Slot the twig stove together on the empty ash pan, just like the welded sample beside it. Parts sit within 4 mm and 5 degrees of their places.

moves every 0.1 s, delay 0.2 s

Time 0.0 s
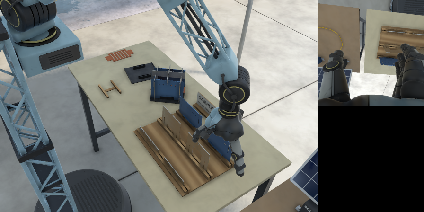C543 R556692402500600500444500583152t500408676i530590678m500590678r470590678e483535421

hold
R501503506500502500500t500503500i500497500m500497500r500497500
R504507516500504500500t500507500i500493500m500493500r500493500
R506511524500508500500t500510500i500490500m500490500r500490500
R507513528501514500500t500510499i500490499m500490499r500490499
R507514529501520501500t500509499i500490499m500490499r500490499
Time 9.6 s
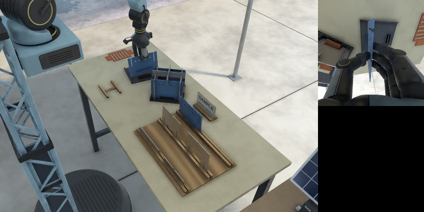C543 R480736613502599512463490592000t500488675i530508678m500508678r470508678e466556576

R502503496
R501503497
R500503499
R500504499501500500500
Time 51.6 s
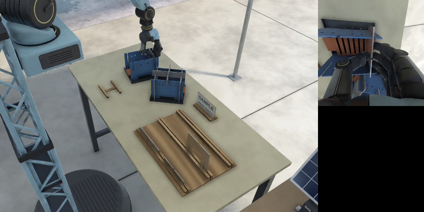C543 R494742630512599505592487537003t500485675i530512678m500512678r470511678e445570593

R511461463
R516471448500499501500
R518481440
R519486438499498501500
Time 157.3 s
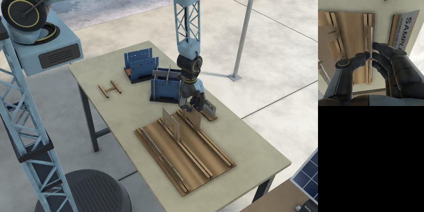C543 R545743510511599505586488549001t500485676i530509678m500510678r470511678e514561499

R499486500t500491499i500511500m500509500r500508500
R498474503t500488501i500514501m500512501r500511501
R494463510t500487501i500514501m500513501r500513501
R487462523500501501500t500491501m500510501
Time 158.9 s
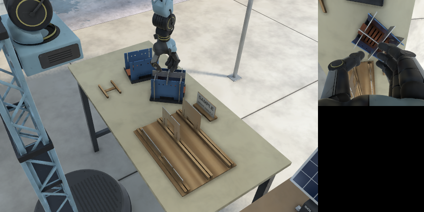C543 R510722570502600509591495541034t500470676i530528678m500528678r470527678e492542536

R468500555502502503500
R468500554502502503500e485507525
R468499555502502503500
R469501554502502502500
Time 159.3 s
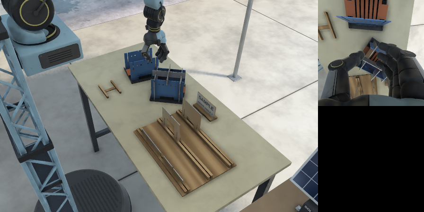C543 R496723593498599511592498539034t500470676i530528678m500528678r470527678e484544550

R470505553501501502500
R474512544
R484519527501500500500
R493519511
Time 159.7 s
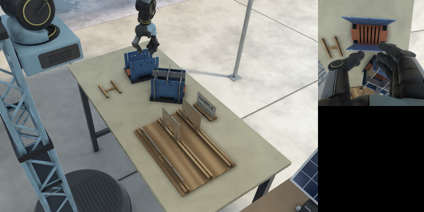C543 R483724616495599512593500536034t500470676i530528678m500528678r470527678e476548563

R499510503
hold
hold
hold
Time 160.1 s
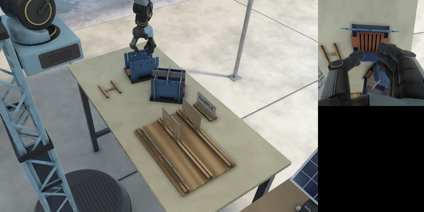C543 R480730621495599513593500536034t500470676i530528678m500528678r470527678e473555570

R499505502
R498512504
R497519506
R497523506
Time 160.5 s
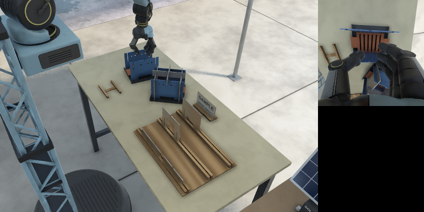C543 R480732621495599513593500536034t500470676i530528678m500528678r470527678e473555570

R497525504499500500500
R498525504
R499525503
R499525502
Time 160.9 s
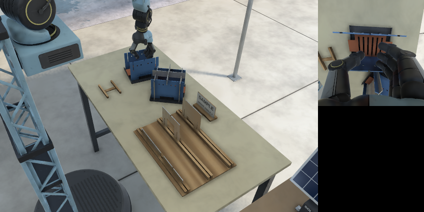C543 R479741624495599512593500536034t500470676i530528678m500528678r470527678e472564574

R499525501
R499524500
R500521500
R501516500
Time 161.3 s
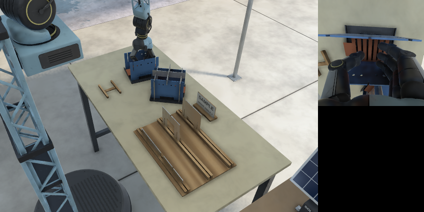C543 R478752625495599512593501536034t500470676i530528678m500528678r470527678e473574577

R501509499
R500503499
hold
hold
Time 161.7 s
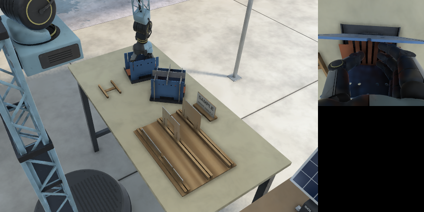C543 R479758625495599512593500536034t500470676i530528678m500528678r470527678e473581579

R500500500
R500502500
R500504500
R500505500
R500505500
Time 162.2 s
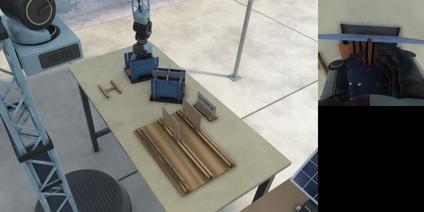C543 R479758625495599512593500536034t500470676i530528678m500528678r470527678e473581579

R500504500
R500504501
R499504501
R500500500
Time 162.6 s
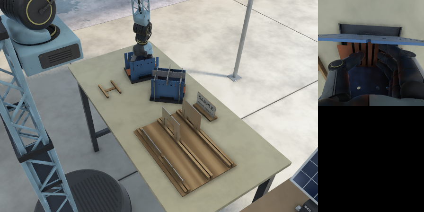C543 R479761625495599512593500536034t500470676i530528678m500528678r470527678e473583579

Rr500501500
hold
hold
hold
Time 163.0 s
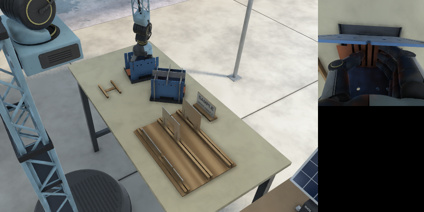C543 R479761625495599512593500536034t500470676i530527678m500527678r470527678e473583579

hold
Ri500499500r500499500
R500500499499500500500t500503500i500496500m500496500r500496500
Rt500504500i500495500r500495500
Rt500504500i500495500m500495500r500495500
Rt500504500i500495500m500495500r500495500
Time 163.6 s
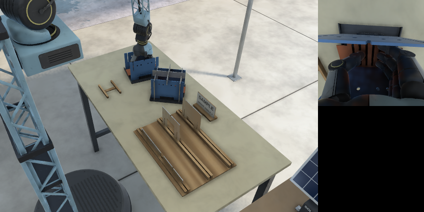C543 R479761625495599511593500536031t500471676i530525678m500526678r470525678e473583580

Rt500501500i500499500m500499500r500499500
R499501500t500511496i500494498m500495498r500494498
Rt500520492i500489496m500490496r500489496
Rt500526489i500486495m500487495r500486495
R499500500500500500500
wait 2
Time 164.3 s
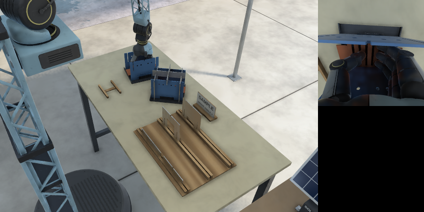C543 R479761625495599511593500536028t500472676i530524678m500524678r470524679e473583580

R499498501499500499500
R499496502497500499500
R499494502496500498500
R500493502497500498500
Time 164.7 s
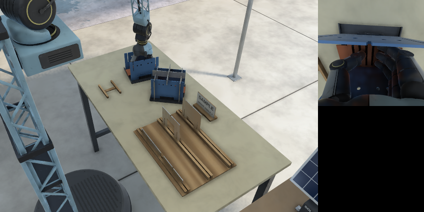C543 R479761625496599511593500536028t500472676i530524678m500524678r470524679e472583581

R500492501496500498500
R500489502495500498500
R499483502495500498500
R498477502495500498500
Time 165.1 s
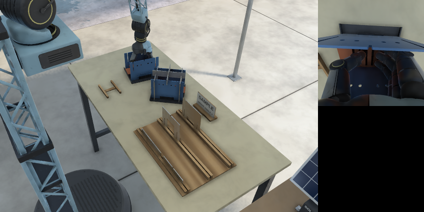C543 R478759626498600506593500536028t500472676i530524678m500524678r470524679e466581584

R500474500
R500472500
R500472500
R500472500
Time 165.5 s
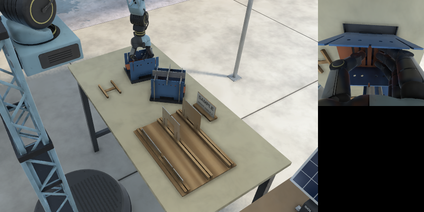C543 R478750626501600499593500536028t500472676i530524678m500524678r470524679e459574587

R500472500
R500473500
R500477500
R500483500
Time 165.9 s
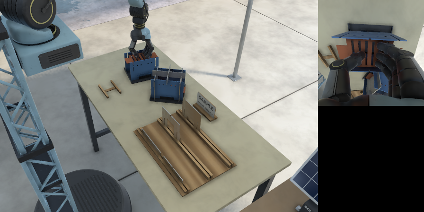C543 R478738626501600500593499536028t500472676i530524678m500524678r470524679e458563584

R500491500
R500496500499500500500
hold
hold
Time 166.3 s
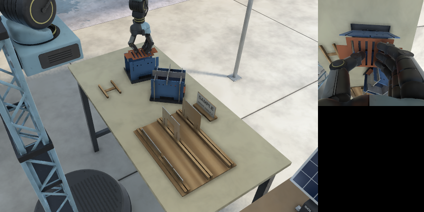C543 R478731626501600500593499536028t500472676i530524678m500524678r470524679e457557582

R498495506
R495491514
R490486524
R487485531
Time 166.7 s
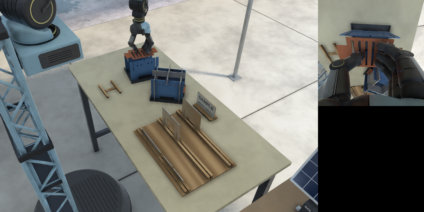C543 R478731627501600499593500536028t500472676i530524678m500524678r470524679e456557583

R486485538
R484490541
R484500542
R484511540
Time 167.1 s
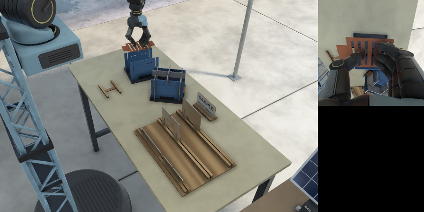C543 R473725640501600499593500536028t500472676i530524678m500524678r470524679e450557586

R487523535e493534515
R489531529e497540514
R492538522e496543513
R493541518e496545512
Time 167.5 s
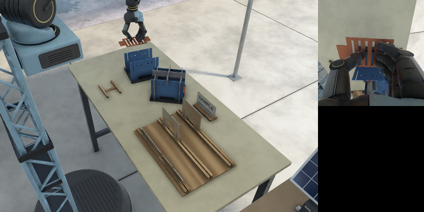C543 R466729657501600498593500536028t500472676i530524678m500524678r470524679e444567593

R495544513501500500500e496546510
R497544509
R498543505
R499539502
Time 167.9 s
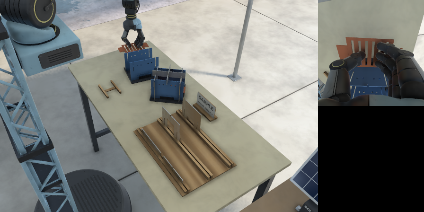C543 R463747665500600498593500536028t500472676i530524678m500524678r470524679e442587598

R500530500
R501521499501500500500
R501513499
R501508499
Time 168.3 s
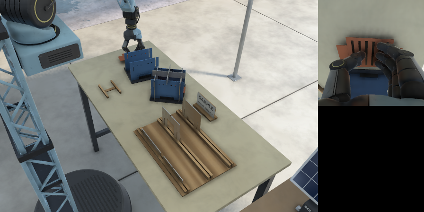C543 R462764667500600498593500536028t500472676i530524678m500524678r470524679e441604599

R500504500
hold
hold
Rt500524491i500488496m500488496r500487496
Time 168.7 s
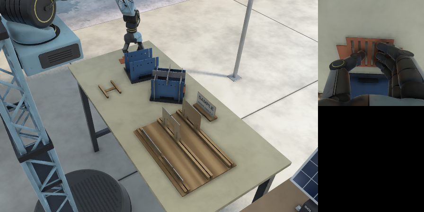C543 R462768667500600499593500536028t500472676i530524678m500524678r470524679e441608599

R500500499t500514495i500494497m500494498r500494497
Rt500502499i500502499m500502499r500501499
R500499499t500498500i500504500m500504500r500504500
Rt500497500i500504500m500504500r500504500
hold
R500499500
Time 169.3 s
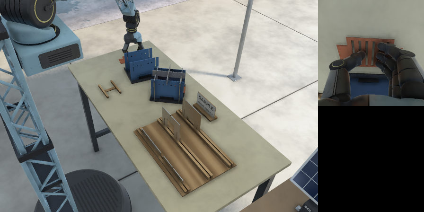C543 R462768667500600499593500536030t500472676i530526678m500526678r470526678e441608599

hold
hold
R500498500
R500490500
R500478500
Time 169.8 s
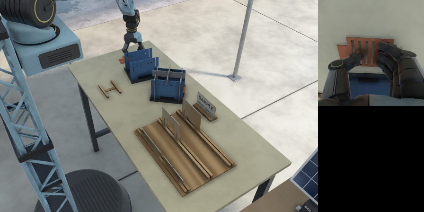C543 R462768667500600499593500536035t500470676i530528678m500528678r470528678e441608599

R500461500
R500447499
R501438499500501500500
R502437496499504500500
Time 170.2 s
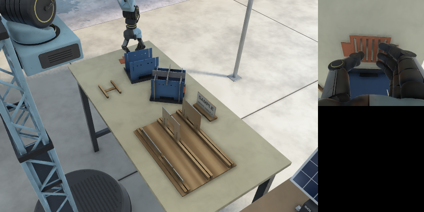C543 R462759667500600499593500536035t500470676i530528678m500528678r470528678e441599599

R507451483499515500500
R511469468500528500500
R514484460500535499500
R515491460499536499500
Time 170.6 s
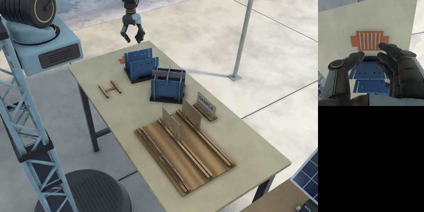C543 R463734664501600500596499527035t500470676i530528678m500528678r470528678e440575596

R514495461499536499500
R515495461499536498500
R515495460499536498500
R514494460499536498500
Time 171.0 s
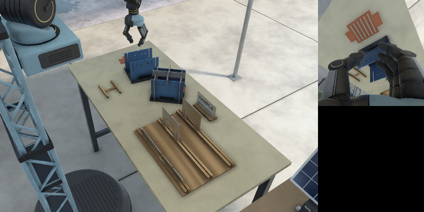C543 R469730647502600499597498475035t500470676i530528678m500528678r470528678e438563593

R515495460498536498500e498488496
R515495461498536499500e500490496
R516497457498533499500e504492495
R517500456498527499500e509495494
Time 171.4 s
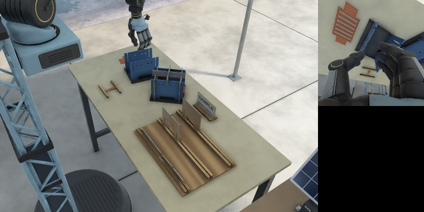C543 R476727630504600497570495429035t500470676i530528678m500528678r470528678e437556592

R512511467499516500500e512505497
R507520482e510514502
R502517493e506513503
Re502505501
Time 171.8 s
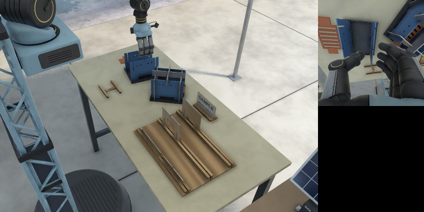C543 R482728613503600494537493407035t500470676i530528678m500528678r470528678e441555589

hold
hold
R501507499499501499500t500501500i500499500m500499500r500498500
R501514499t500505500i500495500m500495500r500495500
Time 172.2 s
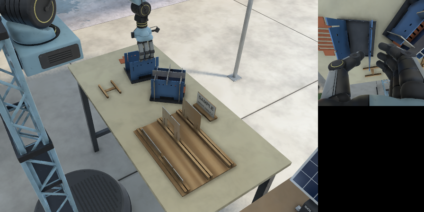C543 R483732612503600494537493407035t500470676i530528678m500528678r470528678e442558590

R500518499r500495500
R501517500t500505500i500495500m500495500r500495500
R501517499t500505500i500495500m500495500r500495500
R500515500t500505500i500495500m500495500r500495500
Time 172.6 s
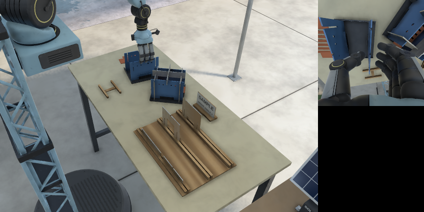C543 R483737612503600492536492407028t500473676i530525678m500525678r470525678e442562592

R499510500t500505500i500495500m500495500r500495500
Rt500505500i500495500m500495500r500495500
Rt500505500i500495500m500495500r500495500
Rt500505500i500495500m500495500r500495500
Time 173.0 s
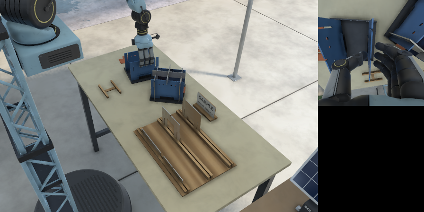C543 R483744611503600492536492407017t500478676i530519678m500519678r470519678e444568593

Rt500505500i500495500m500495500r500495500
Rt500504500i500495500m500495500r500494500
Rt500505500i500495500m500495500r500494500
Rt500505500i500495500m500495500r500495500
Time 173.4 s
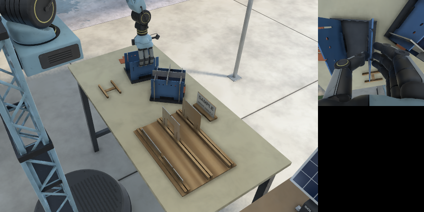C543 R483744611503600493536492407006t500484676i530513678m500513678r470513678e444568593

Rt500504498i500498499m500498499r500497498
Rt500513493i500494497m500494497r500493496
Rt500522487i500490494m500489494r500488493
Rt500524487i500488494m500488494r500487494
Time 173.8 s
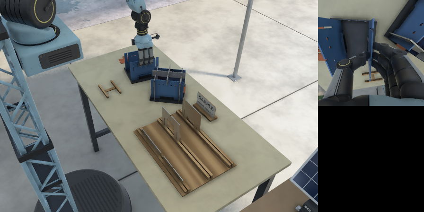C543 R483743611503600493536492407000t500487676i530509678m500509678r470509678e444567593

Rr500486494
Ri500488495m500488495
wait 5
R501498500
hold
hold
hold
R500497500499500500500
R499496501498500499500
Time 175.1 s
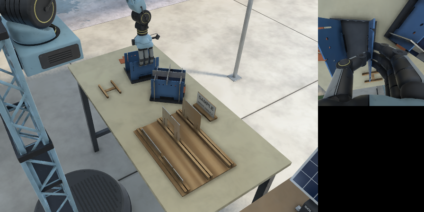C543 R483744611503600492536492407000t500488675i530509677m500509677r470509678e444568593

R499493501
R499490500
R500487499
R500484499
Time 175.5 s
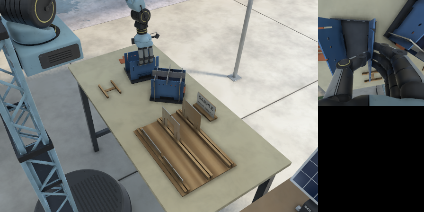C543 R483742612504599491536490407000t500488675i530509677m500509677r470508678e441568594

R500483500
R500484500
R500489500
hold
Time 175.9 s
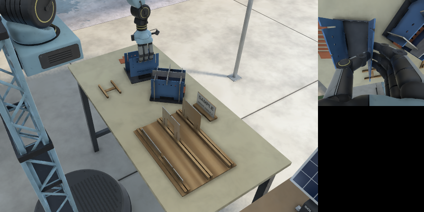C543 R483736612504599491536490407000t500488675i530509677m500509677r470508678e440563593

hold
hold
hold
R500498499
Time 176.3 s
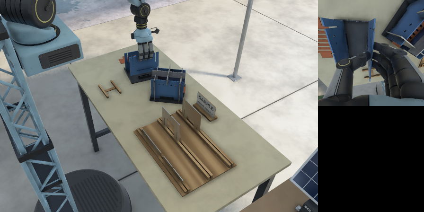C543 R483735612504599491536490407000t500488675i530509677m500509677r470508678e439561592

R500499499
R500499499
hold
R500498499
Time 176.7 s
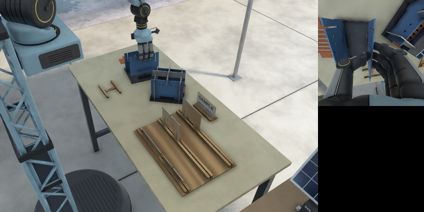C543 R483735612504599491536490407000t500488675i530509677m500509677r470508678e439561592

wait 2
R498498499500495500500
R496497498499489500500
R494497498499482500500
R493497498500477500500
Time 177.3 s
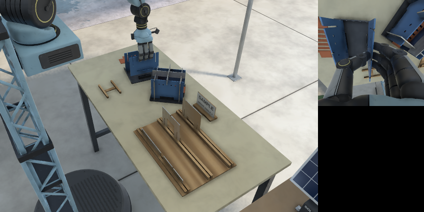C543 R483735611504599491538490408000t500488675i530509677m500509677r470508678e439561592

R493497497500473500500
R493496497500470499500
R493496497500468499500
R492497497499468499500
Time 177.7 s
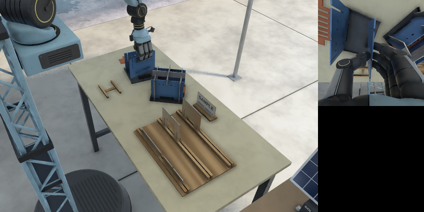C543 R480735610507599492565489425000t500488675i530509677m500509677r470508678e439559591

R495498497500469500500
R495498497500469500500
R497497497500469500500
R496497498500469500500t500522489i500487494m500487494
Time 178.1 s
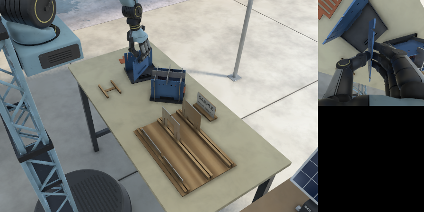C543 R477734609511599496592488463000t500488675i530509678m500509677r470508678e441556590

R498498499500469500500
R499499498500468501500
R500499498500468501500
R501498499500469500500
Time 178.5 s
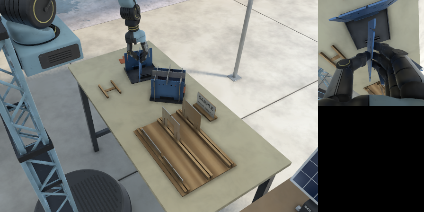C543 R476734609513599501599487509000t500488675i530509678m500509677r470508678e445554587

R501498500500469500500
R501498500500469500500
R503499500501469501500
R504499500500469501500
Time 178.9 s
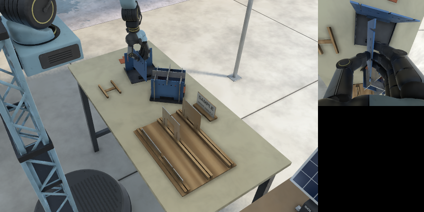C543 R476734609510599506584488554000t500488675i530509678m500509677r470508678e451553583

R504499500500469500500
R504499501500469500500
R503499502500469499500
R504499502500468498500
